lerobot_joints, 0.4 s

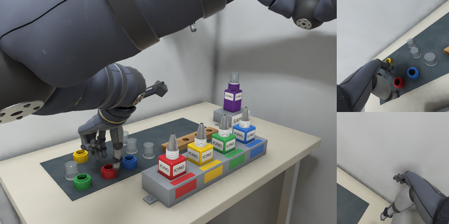R joints 64 26 -41 83 36 -89 32, 681 -190 314, 0 0 -100, 100 0 0, 96, tips 15 -12 123, 21 106 124, 4 106 125, -13 107 122, -28 104 102. L joints 52 46 -85 101 22 -58 74, 538 190 44, 0 0 -100, -100 1 0, 48, tips 15 -15 125, 24 -78 125, 6 -78 126, -10 -40 66, -22 -39 59. Torso joints 828. Camera 21 504 374, 67 -66 -34, -70 -72 0
{"right_j1.pos": 63.6, "right_j2.pos": 26.0, "right_j3.pos": -40.9, "right_j4.pos": 82.7, "right_j5.pos": 36.2, "right_j6.pos": -88.9, "right_j7.pos": 31.9, "right_grip.pos": 100, "right_thumb_x.pos": 14.9, "right_thumb_y.pos": -12.1, "right_thumb_z.pos": 123.1, "right_index_x.pos": 21.1, "right_index_y.pos": 105.7, "right_index_z.pos": 124.2, "right_middle_x.pos": 4.0, "right_middle_y.pos": 106.3, "right_middle_z.pos": 125.3, "right_ring_x.pos": -12.5, "right_ring_y.pos": 106.7, "right_ring_z.pos": 121.6, "right_little_x.pos": -28.1, "right_little_y.pos": 104.4, "right_little_z.pos": 102.2, "left_j1.pos": 52.1, "left_j2.pos": 45.6, "left_j3.pos": -85.0, "left_j4.pos": 100.5, "left_j5.pos": 22.3, "left_j6.pos": -57.9, "left_j7.pos": 73.7, "left_grip.pos": 50, "left_thumb_x.pos": 14.8, "left_thumb_y.pos": -15.2, "left_thumb_z.pos": 124.5, "left_index_x.pos": 24.2, "left_index_y.pos": -77.8, "left_index_z.pos": 125.1, "left_middle_x.pos": 6.2, "left_middle_y.pos": -78.0, "left_middle_z.pos": 125.6, "left_ring_x.pos": -9.8, "left_ring_y.pos": -40.1, "left_ring_z.pos": 65.8, "left_little_x.pos": -21.7, "left_little_y.pos": -38.7, "left_little_z.pos": 59.3, "t1.pos": 827.7}

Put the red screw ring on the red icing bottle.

{"right_j1.pos": 63.6, "right_j2.pos": 26.1, "right_j3.pos": -40.9, "right_j4.pos": 82.8, "right_j5.pos": 36.2, "right_j6.pos": -88.9, "right_j7.pos": 31.9, "right_grip.pos": 100, "right_thumb_x.pos": 14.9, "right_thumb_y.pos": -12.0, "right_thumb_z.pos": 123.1, "right_index_x.pos": 21.1, "right_index_y.pos": 105.6, "right_index_z.pos": 124.2, "right_middle_x.pos": 3.9, "right_middle_y.pos": 106.3, "right_middle_z.pos": 125.3, "right_ring_x.pos": -12.6, "right_ring_y.pos": 106.7, "right_ring_z.pos": 121.6, "right_little_x.pos": -28.2, "right_little_y.pos": 104.3, "right_little_z.pos": 102.2, "left_j1.pos": 49.6, "left_j2.pos": 44.1, "left_j3.pos": -85.1, "left_j4.pos": 97.0, "left_j5.pos": 19.6, "left_j6.pos": -55.3, "left_j7.pos": 74.6, "left_grip.pos": 34, "left_thumb_x.pos": 14.8, "left_thumb_y.pos": -23.3, "left_thumb_z.pos": 124.6, "left_index_x.pos": 24.2, "left_index_y.pos": -69.2, "left_index_z.pos": 125.1, "left_middle_x.pos": 6.2, "left_middle_y.pos": -67.8, "left_middle_z.pos": 125.7, "left_ring_x.pos": -9.9, "left_ring_y.pos": -40.1, "left_ring_z.pos": 65.7, "left_little_x.pos": -21.5, "left_little_y.pos": -38.7, "left_little_z.pos": 59.3, "t1.pos": 827.7}
